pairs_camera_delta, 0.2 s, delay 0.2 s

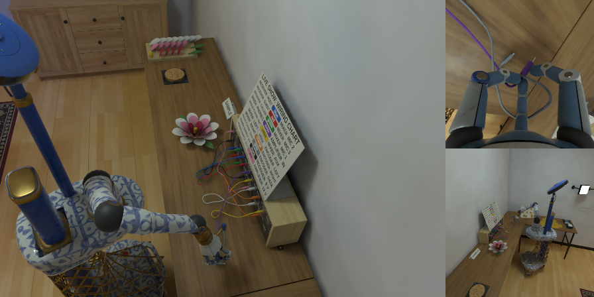R -16 453 1389, 32 69 64, 28 58 -77, 13, tips 0 -7 132, 24 14 141, -3 8 134. Base. Camera 1430, 5 -67 -74

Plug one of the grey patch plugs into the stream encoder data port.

position x=-29 y=+5 z=+29 rotation rx=+0.2 ry=-1.2 rz=+1.2 grip=-13 thumb thumb_x=+0 thumb_y=+7 thumb_z=-5 index index_x=+0 index_y=+0 index_z=+0 middle middle_x=+8 middle_y=-11 middle_z=-9 | base forward=+0 left=+0 turn_left=+0.0
